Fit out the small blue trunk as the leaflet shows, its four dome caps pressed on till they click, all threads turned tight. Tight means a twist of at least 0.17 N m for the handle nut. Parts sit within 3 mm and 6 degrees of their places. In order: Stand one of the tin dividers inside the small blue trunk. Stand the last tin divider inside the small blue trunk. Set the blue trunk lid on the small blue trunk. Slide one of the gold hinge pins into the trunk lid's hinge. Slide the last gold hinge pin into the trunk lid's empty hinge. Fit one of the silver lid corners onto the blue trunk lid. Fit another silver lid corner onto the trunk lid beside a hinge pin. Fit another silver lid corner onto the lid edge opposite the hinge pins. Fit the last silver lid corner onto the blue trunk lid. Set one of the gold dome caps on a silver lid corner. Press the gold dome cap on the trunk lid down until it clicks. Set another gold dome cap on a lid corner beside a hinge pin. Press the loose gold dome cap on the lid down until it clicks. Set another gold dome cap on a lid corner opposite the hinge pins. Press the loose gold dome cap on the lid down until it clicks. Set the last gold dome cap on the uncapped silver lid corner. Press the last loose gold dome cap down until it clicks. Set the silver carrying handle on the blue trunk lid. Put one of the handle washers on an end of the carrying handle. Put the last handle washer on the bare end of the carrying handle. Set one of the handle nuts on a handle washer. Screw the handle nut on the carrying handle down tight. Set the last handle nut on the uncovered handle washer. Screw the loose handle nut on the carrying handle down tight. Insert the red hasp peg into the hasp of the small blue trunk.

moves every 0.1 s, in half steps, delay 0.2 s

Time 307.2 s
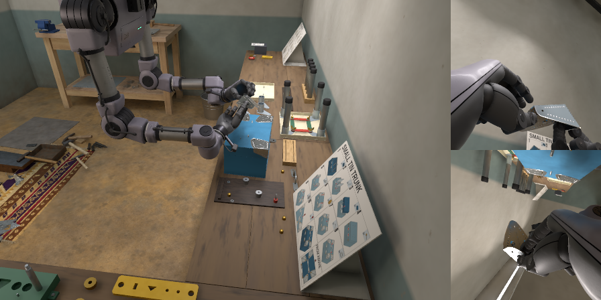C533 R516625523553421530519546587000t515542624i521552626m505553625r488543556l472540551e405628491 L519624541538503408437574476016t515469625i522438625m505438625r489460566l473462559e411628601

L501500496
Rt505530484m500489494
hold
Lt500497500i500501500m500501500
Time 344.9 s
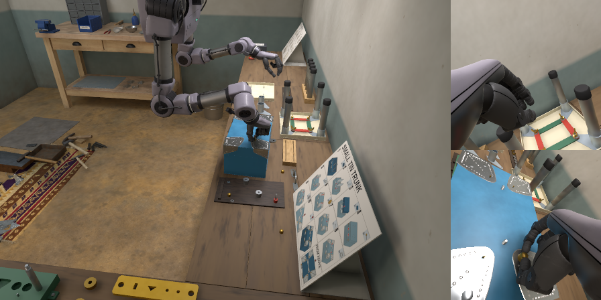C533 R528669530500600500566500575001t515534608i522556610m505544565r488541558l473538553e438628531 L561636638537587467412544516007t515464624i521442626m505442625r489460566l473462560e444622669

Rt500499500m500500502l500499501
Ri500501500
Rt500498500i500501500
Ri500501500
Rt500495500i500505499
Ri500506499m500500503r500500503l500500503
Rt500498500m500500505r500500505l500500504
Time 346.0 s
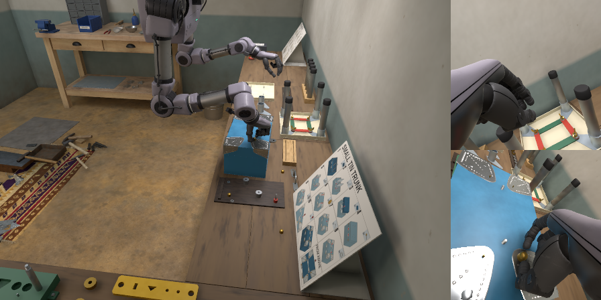C533 R528669530500600500566500575010t515529608i522564610m505544572r489540564l473537558e438628531 L561636638537587467412544516007t515464624i521442626m505442625r489460566l473462560e444622669

hold
hold
R499476496500504500500t500498500i500502500
R502454484500508500500
R509460450500520500500t500498500
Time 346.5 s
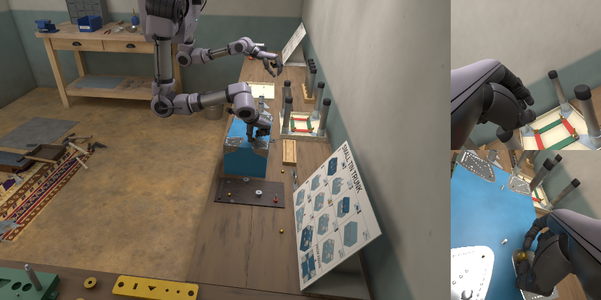C533 R528667530500600500567500574010t515529608i522565610m505544574r489540566l473537559e438628531 L561636638537587467412544516007t515464624i521442626m505442625r489460566l473462560e444622669

R517478417500536500500
R517492401500542500500
R517500399500544500500
R518506399500544500500
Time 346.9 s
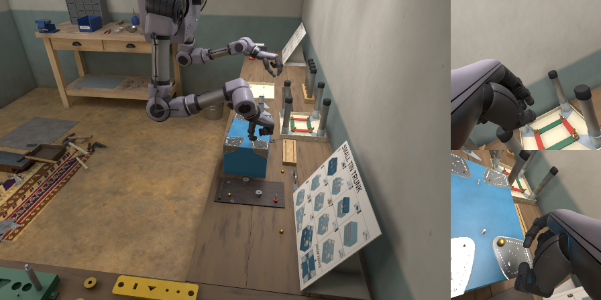C533 R531661514500600500582500557013t515527608i523566610m505544574r489540566l473537559e435625513 L561636638537587467412544516007t515464624i521442626m505442625r489460566l473462560e444622670

R518512399500544498500
R519518401500544498500
R517524399500544500500
R519530401498544500500
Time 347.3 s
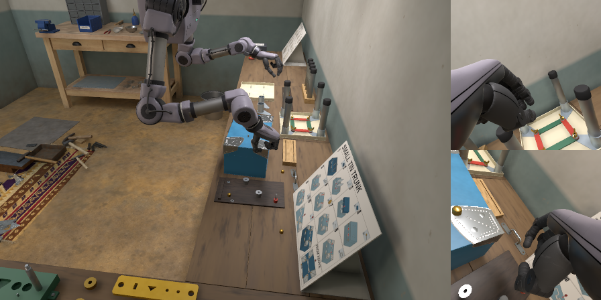C533 R535663493500600501596500528013t515527608i523566610m505544574r489540566l473537559e433619496 L561636638537587467412544516007t515464624i521442626m505442625r489460566l473462560e444622670

R517534403498542498500
R518540407498540498500
R515546405498542500500
R518548411498540500500
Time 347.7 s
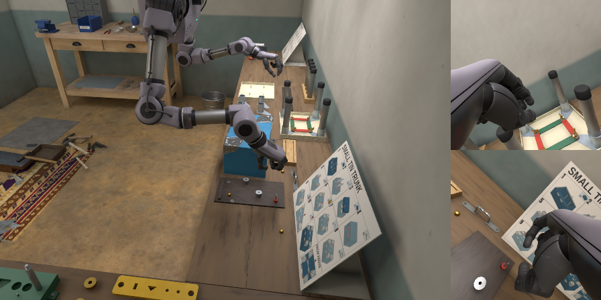C533 R539670471500600501600500496013t515527608i523566610m505544574r489540566l473537559e436616490 L561636638537587467412544516007t515464624i521442626m505442625r489460566l473462560e444622669

R516554411498540498500
R515556415498538498500
R515562415498538500500
R515564417498536500500
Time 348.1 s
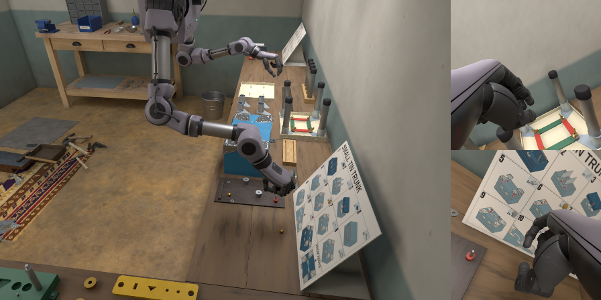C533 R543681452500600501594500467013t515527608i523566610m505544574r489540566l473537559e446617490 L561636638537587467412544516007t515464624i521442626m505442625r489460566l473462560e444622669

R514566427496532501500
R508566455496522501500
R505562481498510500500
R501540496498504500500
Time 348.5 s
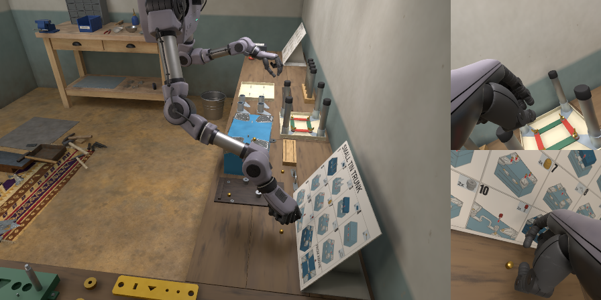C533 R546695436500600501585500447013t515527608i523566610m505544574r489540566l473537559e463616492 L562636638537587467412544516007t515464624i521442626m505442625r489460566l473462560e444622669

R500514502
hold
hold
R501514506
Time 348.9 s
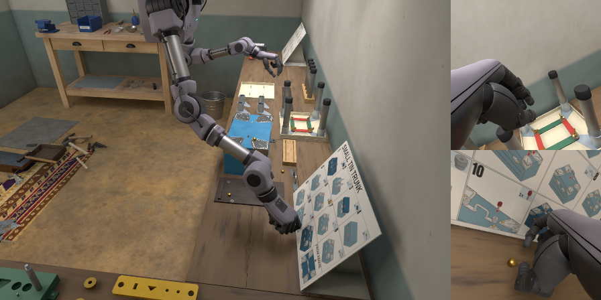C533 R546700436500600500584500445013t515527608i523566610m505544574r489540566l473537559e467616493 L561636638537587467412544516007t515464624i521442626m505442625r489460566l473462560e444622669

R497526510500498500500
R497530510
R499530504
R502522500
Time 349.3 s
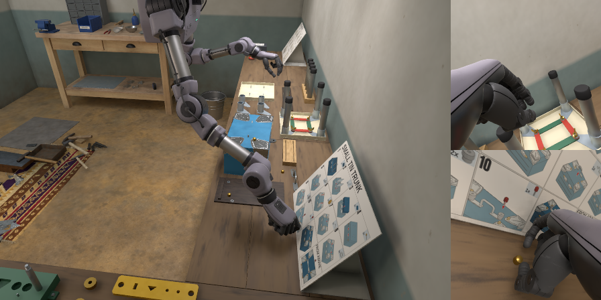C533 R545704437500600500584500446013t515527608i523566610m505544574r489540566l473537559e470616495 L561636638537587467412544516007t515464624i521442626m505442625r489460566l473462560e444622669

R500514500
R498508500
hold
hold
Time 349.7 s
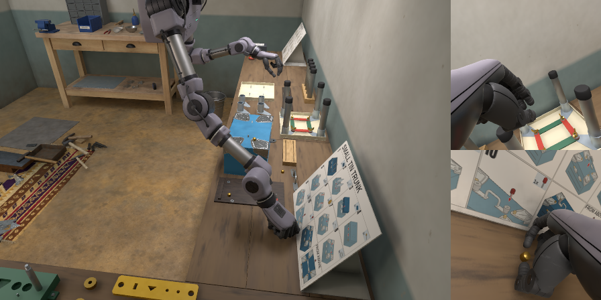C533 R546707437500600500584500446013t515527608i523566609m505544574r489540566l473537559e475615495 L561636638537587467412544516007t515464624i521442626m505442625r489460566l473462560e444622669

Rt500502501i500499501
Rt500505501i500496501
hold
Ri500495500
Ri500495500
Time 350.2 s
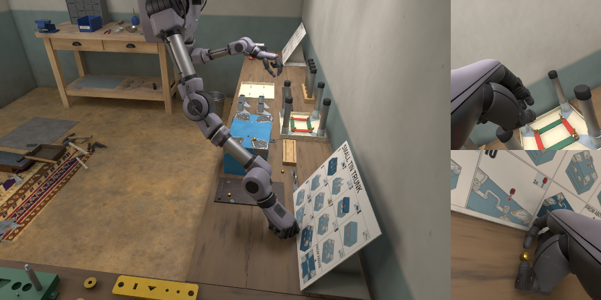C533 R546707437500600500584500446008t515531608i522563609m505544574r489540566l473537559e475615495 L562636638537587467412544516007t515464624i521442626m505442625r489460566l473462560e444622669

Rt500501500i500495500
Rt500502500i500496500
Rt500500501
Rt500501500
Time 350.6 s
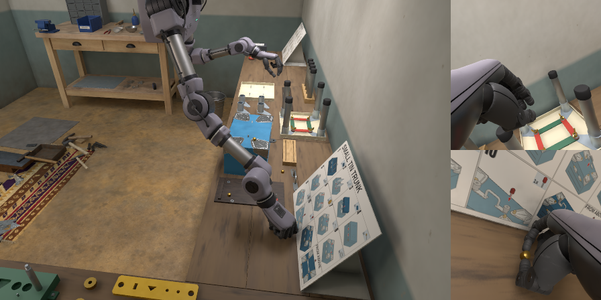C533 R546707437500600500584500446004t516532608i522558609m505544574r489540566l473537559e475615495 L562636638537587467412544516007t515464624i521442626m505442625r489460566l473462560e444622669

Rt501502499i500497498m500500497r500500497l500500498
hold
Rt501504499i500496499m500500497r500500497l500500497
Rm500500497r500500497
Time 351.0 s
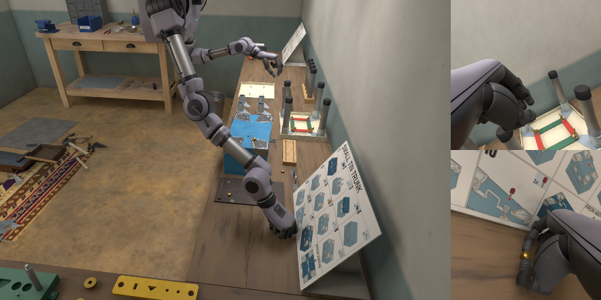C533 R546708437500600500584500446003t516533607i522557608m505544571r489540563l473538558e475615495 L561636638537587467412544516007t515464624i521442626m505442625r489460566l473462560e444622669

hold
Rt500503499m500500497r500500497l500500498
R498500502
R498484500m500500497r500501498l500500498
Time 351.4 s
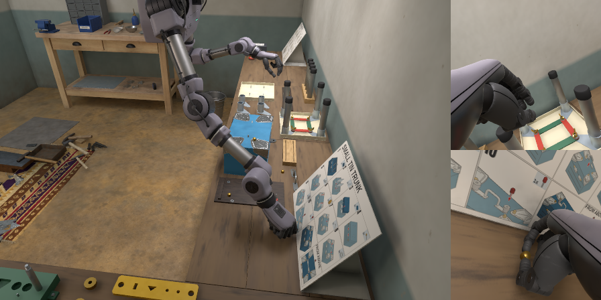C533 R546707437500600500584500446002t516533607i522557609m505544568r489540560l473538556e475615495 L561636638537587467412544516007t515464624i521442626m505442625r489460566l473462560e444622669

R498462502
R495436511500494500500t501504499i500496498m500501498r500501499l500501498
R492422527500484500500
R481430555500472500500r500501499l500501499
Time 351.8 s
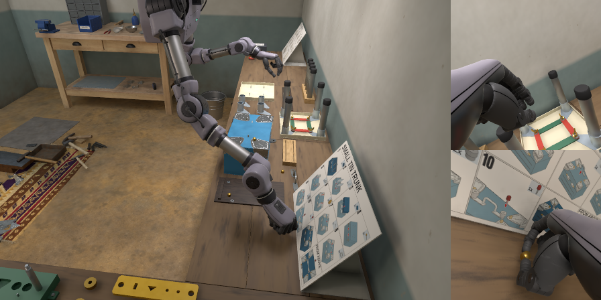C533 R545699438500600500585500447002t515533608i522556609m505544565r488541558l473538553e464617494 L561636638537587467412544516007t515464624i521442626m505442625r489460566l473462560e444622670

R477442580502460500500
R472450591502454502500
R474452588502454502500
R472452591502452500500
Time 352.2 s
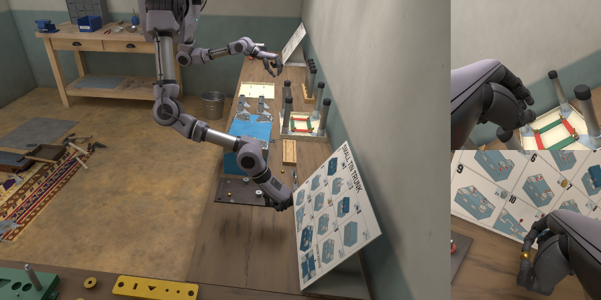C533 R540686453500600499596500471003t515533608i522556609m505545565r488542557l473539552e445618492 L561636638537587467412544516007t515464624i521442626m505442625r489460566l473462560e444622670

R470454593504450499500
R470458593504450501500
R472460593502452502500
R473462597502450500500
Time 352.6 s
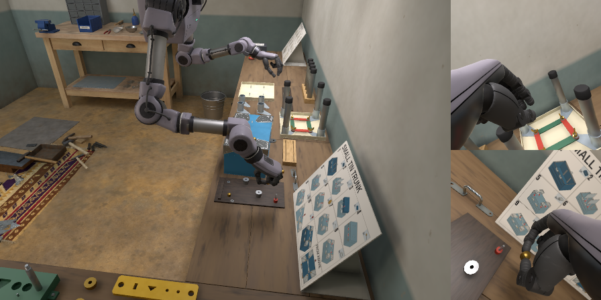C533 R534676473500600499600500506003t515533608i522556609m505545565r488542557l473539552e432616490 L561636638537587467412544516007t515464624i521442626m505442625r489460566l473462560e444622669

R473466595504450499500
R473466595504450501500
R471468599502448502500
R471474599502450500500
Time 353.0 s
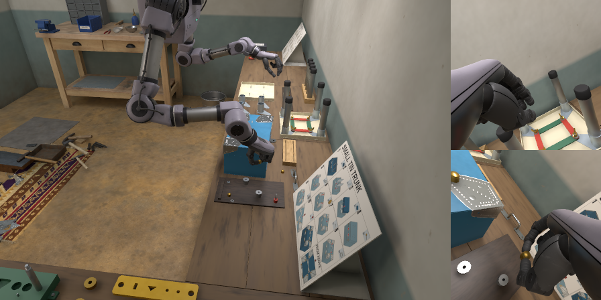C533 R528668493500600499591500542003t515533608i522556609m505545565r488542557l473539552e427616492 L561636638537587467412544516007t515464624i521442626m505442625r489460566l473462560e444622669

R471476597502450502500
R471478599502448502500
R471480599502448500500
R473486597502450502500
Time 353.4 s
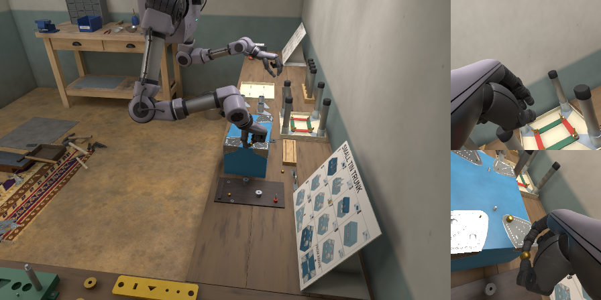C533 R521662514500600499569501572003t515533608i522556609m505545565r488542557l473539552e427621504 L561636638537587467412544516007t515464624i521442626m505442625r489460566l473462560e444622669

R475496584502458502500
R482518557502474502500
R488536528
R493528509
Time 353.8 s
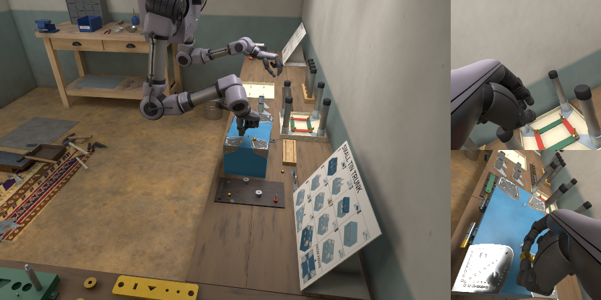C533 R516662531500600500546500589003t515533608i522556609m505545565r488542557l473539552e430626525 L562636638537587467412544516007t515464624i521442626m505442625r489460566l473462560e444622669

R498510502500498500500
hold
hold
R500504502
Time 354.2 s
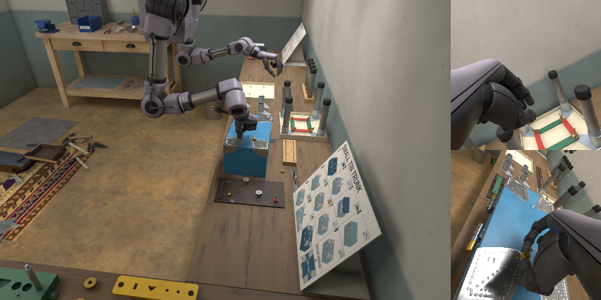C533 R515666532500600500544500590003t515533608i522556609m505545565r488542557l473539552e430626528 L561636638537587467412544516007t515464624i521442626m505442625r489460566l473462560e444622669

R499508504
R497512506
R495512507
R497510505
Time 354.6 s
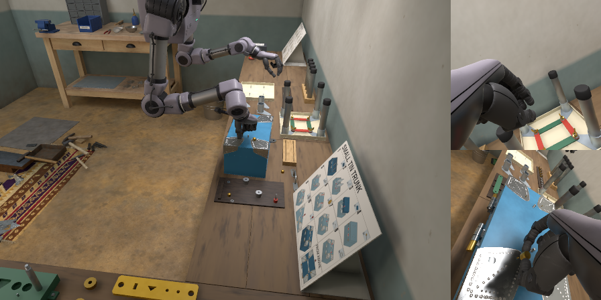C533 R515667533500600500544500590003t515533608i522556609m505545565r488542557l473539552e430626529 L561636638537587467412544516007t515464624i521442626m505442625r489460566l473462560e444622669

R500508500
R502508498
R500506500
hold
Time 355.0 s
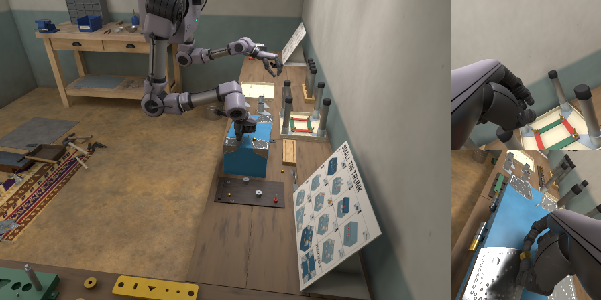C533 R514669534500600500544500590003t515533608i522556609m505545565r488542557l473539552e429626530 L561636638537587467412544516007t515464624i521442626m505442625r489460566l473462560e444622669

R500502500
hold
R500500500
Rt501503499l500501500
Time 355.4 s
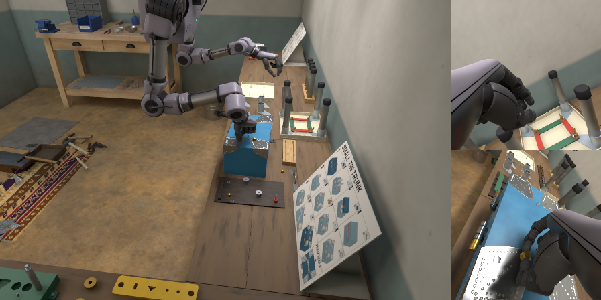C533 R514670534500600500544500590003t515533608i522556609m505545565r488542557l473539552e429626530 L561636638537587467412544516007t515464624i521442626m505442625r489460566l473462560e444622669

Rt500501500i500499500
Rt500499500i500501500l500499500
Rl500499500
Rt500499500i500501500
Rt500499500i500501500
